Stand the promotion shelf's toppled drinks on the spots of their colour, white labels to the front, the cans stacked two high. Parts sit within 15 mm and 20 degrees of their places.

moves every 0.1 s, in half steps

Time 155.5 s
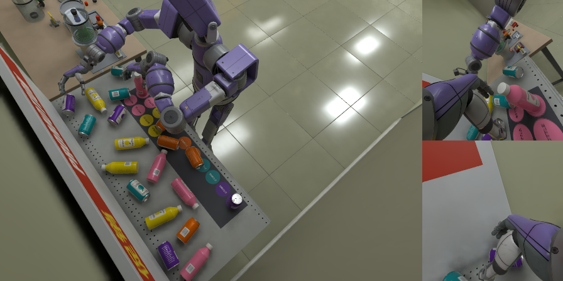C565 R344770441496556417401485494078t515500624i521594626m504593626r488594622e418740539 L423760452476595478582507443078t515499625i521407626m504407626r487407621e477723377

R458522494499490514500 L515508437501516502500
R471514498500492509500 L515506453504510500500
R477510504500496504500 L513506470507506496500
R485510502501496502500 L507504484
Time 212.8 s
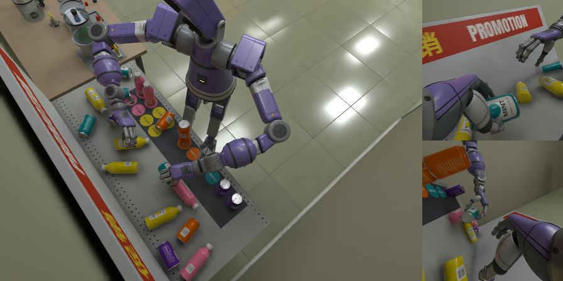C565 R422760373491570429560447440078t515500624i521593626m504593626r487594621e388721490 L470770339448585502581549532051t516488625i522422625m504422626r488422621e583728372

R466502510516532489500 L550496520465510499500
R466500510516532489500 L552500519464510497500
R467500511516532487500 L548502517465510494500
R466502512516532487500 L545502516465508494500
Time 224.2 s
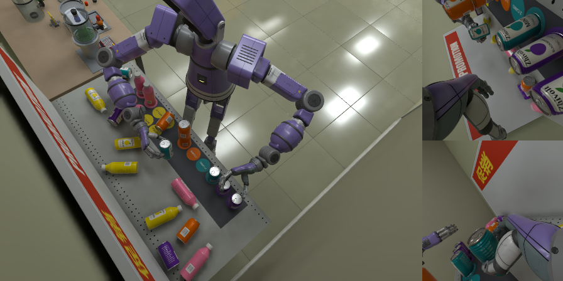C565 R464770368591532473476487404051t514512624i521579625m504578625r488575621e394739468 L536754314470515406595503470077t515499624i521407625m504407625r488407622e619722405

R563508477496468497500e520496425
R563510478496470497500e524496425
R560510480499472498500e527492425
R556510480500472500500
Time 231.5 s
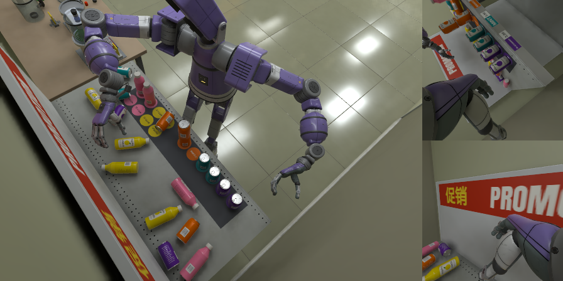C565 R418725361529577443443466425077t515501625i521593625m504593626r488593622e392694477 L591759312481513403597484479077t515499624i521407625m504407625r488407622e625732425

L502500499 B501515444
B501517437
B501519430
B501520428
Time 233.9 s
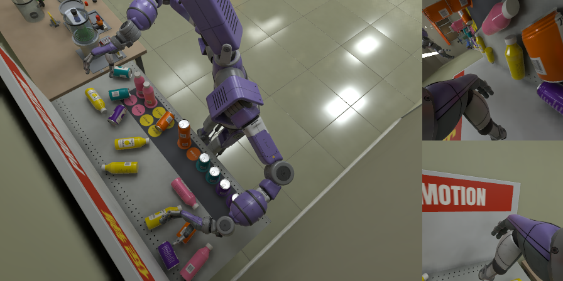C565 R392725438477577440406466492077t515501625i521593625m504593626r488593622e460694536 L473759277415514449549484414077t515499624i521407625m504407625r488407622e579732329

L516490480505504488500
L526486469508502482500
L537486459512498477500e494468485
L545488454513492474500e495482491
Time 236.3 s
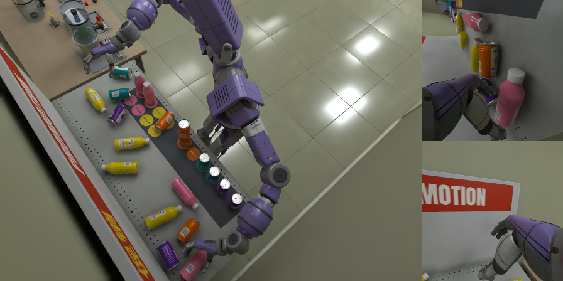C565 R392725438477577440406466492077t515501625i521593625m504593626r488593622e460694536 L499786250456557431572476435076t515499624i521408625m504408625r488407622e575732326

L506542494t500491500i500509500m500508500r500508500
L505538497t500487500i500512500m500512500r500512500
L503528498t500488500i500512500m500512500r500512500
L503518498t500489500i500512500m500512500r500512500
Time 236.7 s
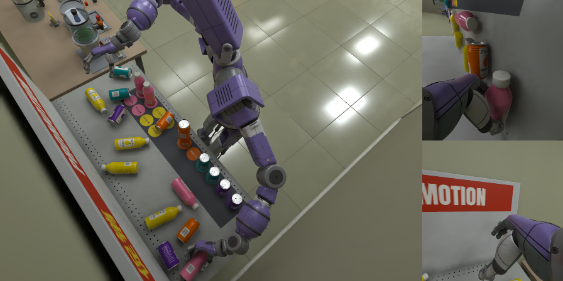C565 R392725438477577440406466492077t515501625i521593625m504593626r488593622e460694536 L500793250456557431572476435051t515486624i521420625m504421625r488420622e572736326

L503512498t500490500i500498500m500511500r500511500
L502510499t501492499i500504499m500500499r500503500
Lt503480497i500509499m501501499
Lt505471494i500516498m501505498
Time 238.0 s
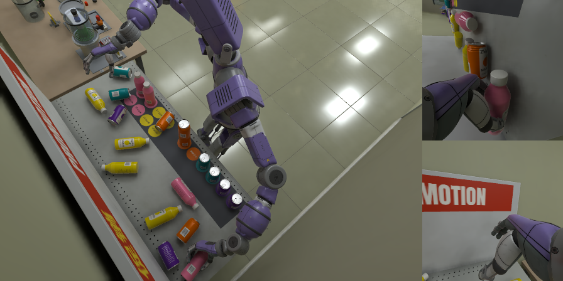C565 R392725438477577440406466492077t515501625i521593625m504593626r488593622e460694536 L501792250457558431572476435046t518483624i522421626m504423625r488428622e572736326

L495444503
L496438505
L496448505t500472493i499519497
L497468502
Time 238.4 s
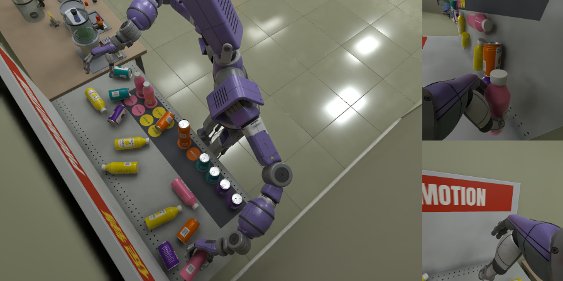C565 R392725438477577440406466492077t515501625i521593625m504593626r488593622e460694536 L500780250456557431572476435046t519483624i521421626m504423625r488428622e576730326

L498488501
hold
Lt499472493i499519496
L501496502
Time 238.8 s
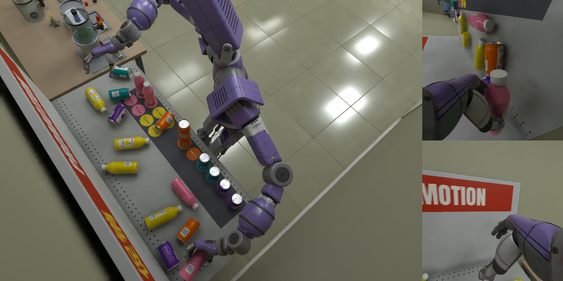C565 R392725438477577440406466492077t515501625i521593625m504593626r488593622e460694536 L499779250456557431572476435046t518483624i521421626m504423625r488428622e576729326

L496482505500500504500
L487464514502500508500
L472458532507500517500t499472493
L457460547511500524500
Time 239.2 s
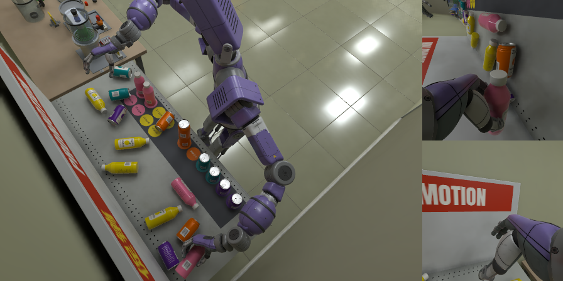C565 R392725438477577440406466492077t515501625i521593625m504593626r488593622e460694536 L496773254453556432574483434046t517483624i521421626m504423625r488428622e578729327

L446464560517500527500
L439470568523498529500
L438476574525498529500
L441482574526498527500
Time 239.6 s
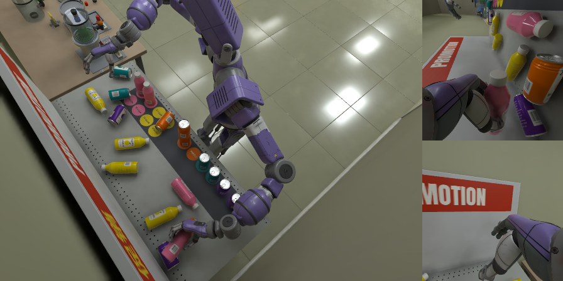C565 R392725438477577440406466492077t515501625i521593625m504593626r488593622e460694536 L483767269442555440575509435046t517483624i521421626m504423625r488428622e581733331

L442484576529496523500
L441486579532496521500t499472493
L445488579533498518500
L446490576532498516500
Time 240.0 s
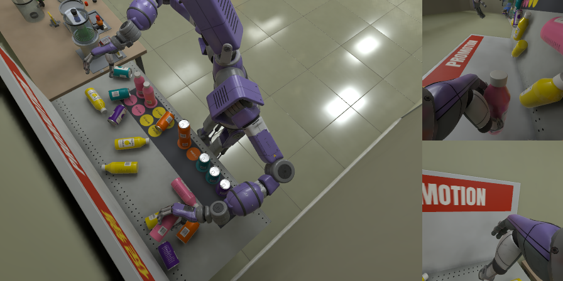C565 R392725438477577440406466492077t515501625i521593625m504593626r488593622e460694536 L469764288434559454574538444046t515483624i521421625m504423626r488428622e581736332

L447490578534498515500
L447490578536498515500
L450492578536498512500
L452492577534498508500
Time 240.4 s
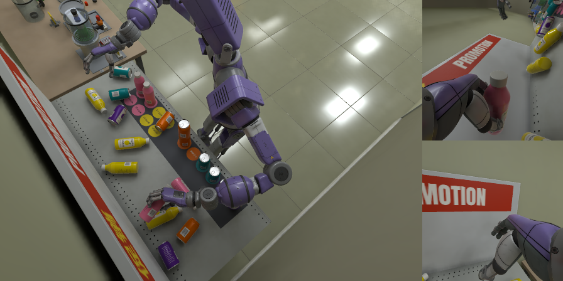C565 R392725438477577440406466492077t515501625i521593625m504593626r488593622e460694536 L458762306430564469570558459046t515484624i521422625m504423626r488428622e579736330

L453494576535498506500
L453494579537498505500
L453494581537500505500
L454496583538500502500
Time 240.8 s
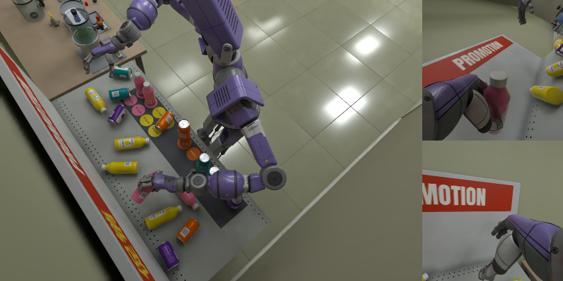C565 R392725438477577440406466492077t515501625i521593625m504593626r488593622e460694536 L447762324428568486569569478046t514484624i521422625m504423626r488428622e573733325

L454496583537502500500
L457498583536502498500
L457498583537502496500e441492473
L460498584536504494500e434492475
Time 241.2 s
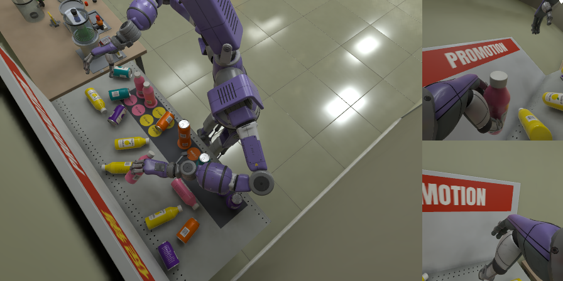C565 R392725438477577441406466492077t515501625i521593625m504593626r488593622e460694536 L438762344430571507571570497046t514484624i521422625m503423626r488428622e561731319

L462498580533504493500e436498480
L465498577530506492500
L464502584531506490500
L463500589530508488500t503471493m501510497
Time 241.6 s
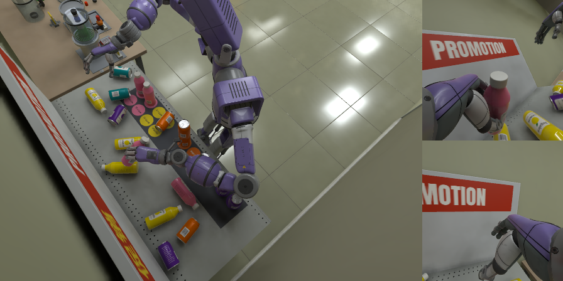C565 R392725438477577440406466492077t515501625i521593625m504593626r488593622e460694536 L431763362436573526577563510046t513484624i521422625m503423626r488428622e547734317

L463502594528510484500
L464502596527512483500
L467502594525512484500
L472504589521512484500
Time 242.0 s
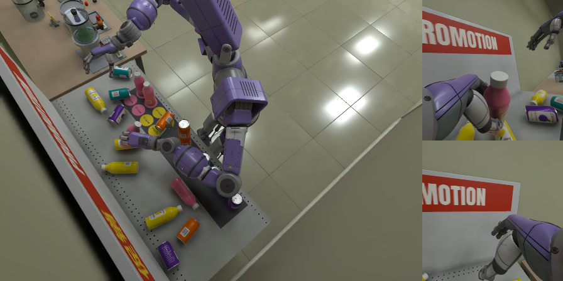C565 R392725438477577440406466492077t515501625i521593625m504593626r488593622e460694536 L424764384449574545585550515046t514484624i521422625m504423625r488428622e531742320

L474506585517514481500t504471493
L476506584515516482500
L480506580513516482500e432508522
L484508573510514481500e435502523
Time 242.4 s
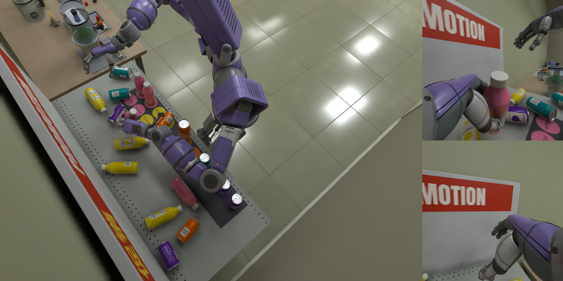C565 R392725438477577440406466492077t515501625i521593625m504593626r488593622e460694536 L420766403466575557593535509046t514484624i521422625m504423625r488428622e516746326

L484508571506514483500e438500525
L486510570505516484500e439500527
L490512565502516483500e444498527
L493514561502516483500t505471493e447496527
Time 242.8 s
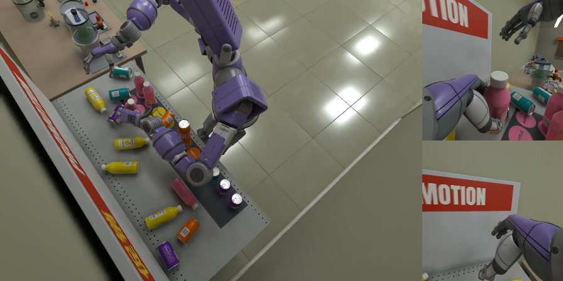C565 R392725438477577440406466492077t515501625i521593625m504593626r488593622e460694536 L418769418483577562597522499046t514484624i521422625m504423625r488428622e503746332

L494510556499514487500e453492526
L495514553499514487500
L497514548498514488500
L499514539496512489500
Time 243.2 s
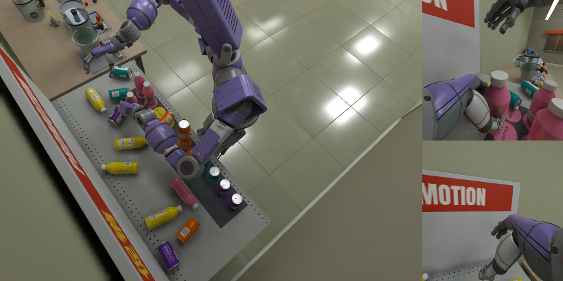C565 R392725438477577440406466492077t515501625i521593625m504593626r488593622e460694536 L418772428496578562598513489046t516484624i521422625m504423625r488428622e493745338

L499512535495512491500
L501514531495510491500
L501516527496508493500
L501518522496508493500
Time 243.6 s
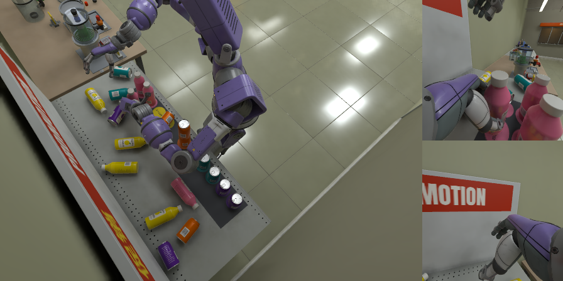C565 R392725438477577440406466492077t515501625i521593625m504593626r488593622e460694536 L418777435507580559598506480046t516484624i521422625m504423625r488428622e487744343

L503520517497506495500
L501522511498504497500
L500520504
L500516500
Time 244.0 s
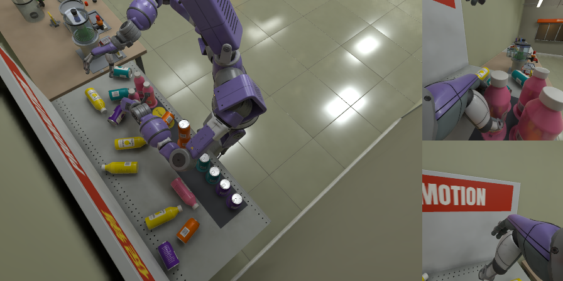C565 R392725438477577440406466492077t515501625i521593625m504593626r488593622e460694536 L419781437511581558597503477046t516484624i521422625m504423625r488428622e485745346

L501514497
L499510498
hold
hold
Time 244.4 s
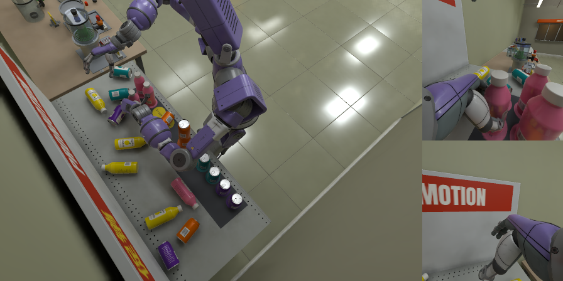C565 R392725438477577440406466492077t515501625i521593625m504593626r488593622e460694536 L419783437511581558597503477046t517484624i521422625m504423625r488428622e486746346

L502502499t501471493m501509498
hold
L500498500
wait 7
Lt501473494i499517497m500509498
L502502499t500487498i499508499m500504499
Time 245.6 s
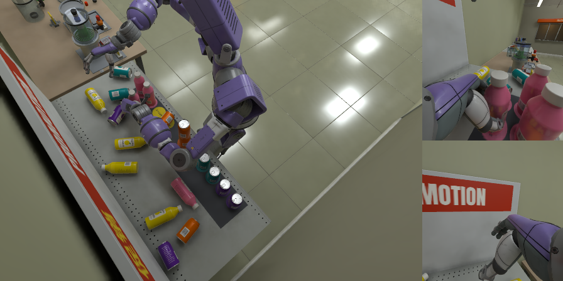C565 R392725438477577440406466492077t515501625i521593625m504593626r488593622e460694536 L419783437511581558597503477046t516484624i521422625m504423625r488428622e486746346

L502504499500498500500t501500500i500499500m501500500
Lt500501500m500499500r500499500
Lt500502500i500499500m500499500r500498500
Lt499502500i500499500m500498500r500497500
Li500499500m500498500r500497500
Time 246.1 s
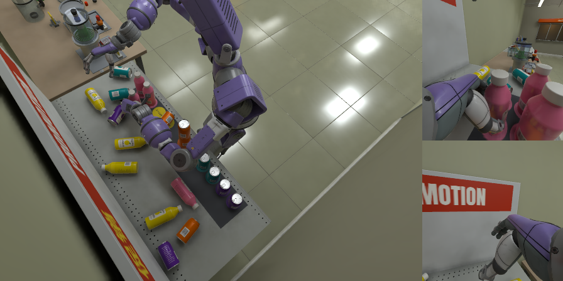C565 R392725438477577440406466492077t515501625i521593625m504593626r488593622e460694536 L419783437510581558598503478052t517487624i521419625m504421625r488427622e486746346

L498494492t499508500i500492500m500493500r500488500
L496486481501502502500t499512500i500488500m500488500r500483500
L495472466502500503500t499512500i500488500m500488500r500484500
L495462455503496505500i500495500r500490500
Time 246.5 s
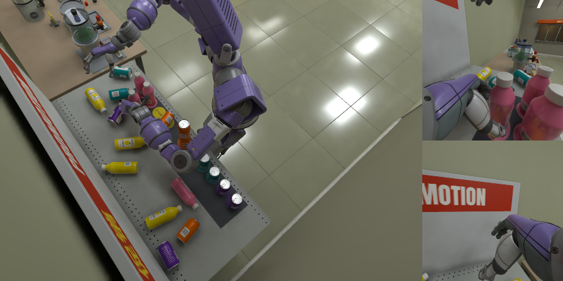C565 R392725438477577440406466492077t515501625i521593625m504593626r488593622e460694536 L418780433510581558598504478074t515498625i521407626m504409626r488410622e487745343

L502458455509490511500t500503500
L512458464515484519500
L521464472522484522500t500499500
L529472477526490522500
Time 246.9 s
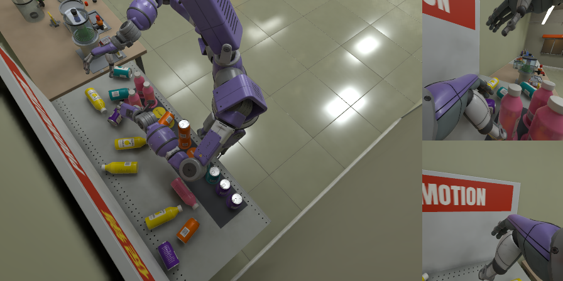C565 R392725438477577440406466492077t515501625i521593625m504593626r488593622e460694536 L419771425494574567598518489079t515500625i521406626m504406625r488406622e497746335

L534486479530498520500
L536498482530506517500
L539506488527514512500
L538510490522518506500
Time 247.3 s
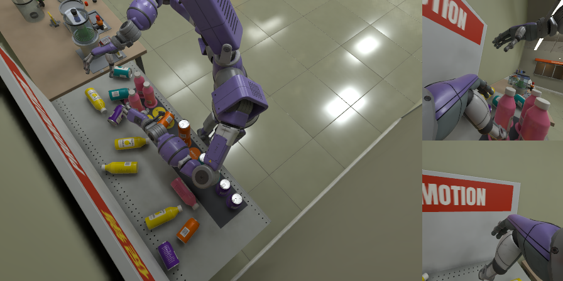C565 R392725438477577440406466492077t515501625i521593625m504593626r488593622e460694536 L427769422488557581594532491078t515500624i521406626m504406625r488406622e509746329

L531508494517518502500
L524510489511514499500
L526514485507516496500
L537516488508524493500
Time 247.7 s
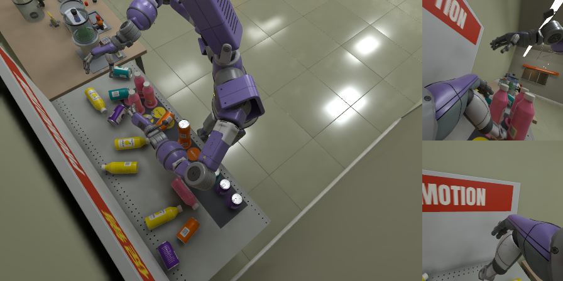C565 R392725438477577440406466492077t515501625i521593625m504593626r488593622e460694536 L434771420498549587593534483078t515500624i521406626m504406625r488406622e501727323

L549518489506530490500
L555520488504534486500
L556518489500532484500e477460508
L553516489496528484500e489474504
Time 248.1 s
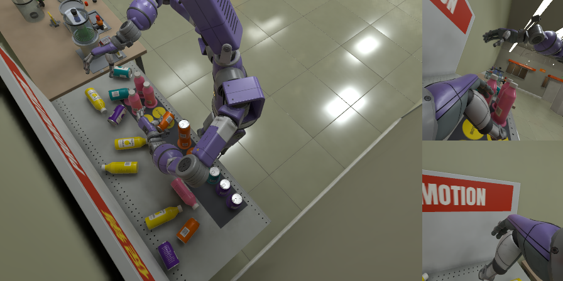C565 R392725438477577440406466492077t515501625i521593625m504593626r488593622e460694536 L444774417519545587590528466078t515500624i521406626m504406625r488406622e495715324

L548514492494524485500e494482501
L539512492492520486500e494486501
L529512495493516488500e495488503
L523512496495512491500e495494503
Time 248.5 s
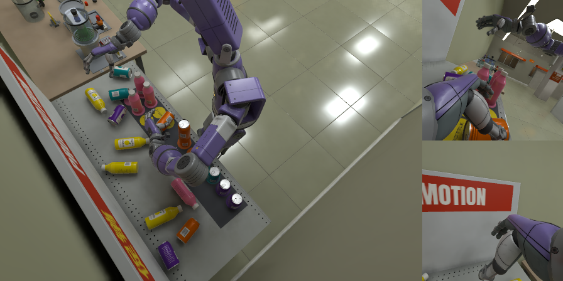C565 R392725438477577440406466492077t515501625i521593625m504593626r488593622e460694536 L455777415539546580585515449078t515500624i521406626m504406625r488406622e494712325

L512508498
L504504500497502499500
hold
hold
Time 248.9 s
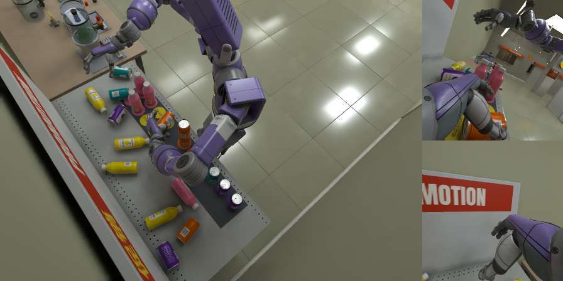C565 R392725438477577440406466492077t515501625i521593625m504593626r488593622e460694536 L457778414542547578584513447078t515500624i521406626m504406625r488406622e493711325

L498514501499500498500e497512504
L497526502498502497500e494524506
L495536503497504495500e493532508
L495544503t500498500i500502500m500503500r500502500e494538510
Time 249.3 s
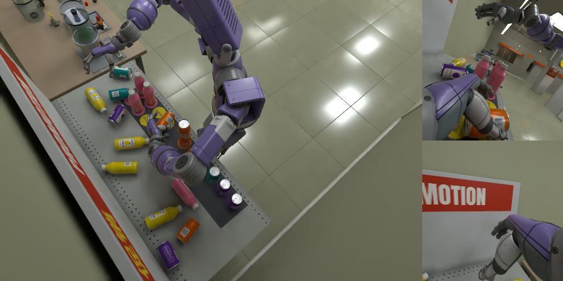C565 R392725438478577440406466492077t515501625i521593625m504593626r488593622e460694536 L457783415545547576583510445078t515500624i521406626m504406625r488406622e492716326

L497540502t500492500i500507500m500508500r500507500
L498536501499500498500t500488500i500511500m500512500r500511500
L498528501t500489500i500511500m500512500r500511500
L498520501t500490500i500511500m500512500r500511500
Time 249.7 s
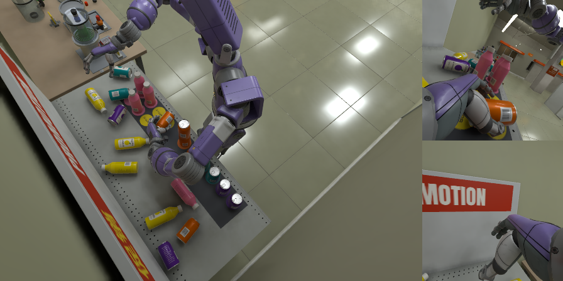C565 R392725438477577440406466492077t515501625i521593625m504593626r488593622e460694536 L456791415546546576583509444057t515489625i521417626m504418626r488416622e491722328

L500514500t500490500i500512500m500501500r500512500
L500508500t499501500i500505500m500501500r500506500
L500506500t498490499i499503499m500503499
Lt498478496i499509498m500507498r500501499
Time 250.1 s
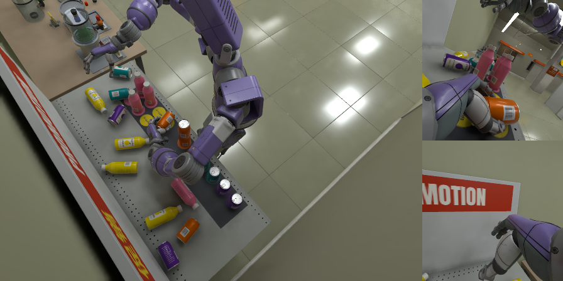C565 R392725438477577440406466492077t515501625i521593625m504593626r488593622e460694536 L456793415546546576583509445053t517489625i522422626m504420626r488425622e490723329

Lt499470494i499514498m500509498r500502499
Li499515498r500503499
Lt499471494i499518497m500512498r500504499
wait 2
L500500500t499470493
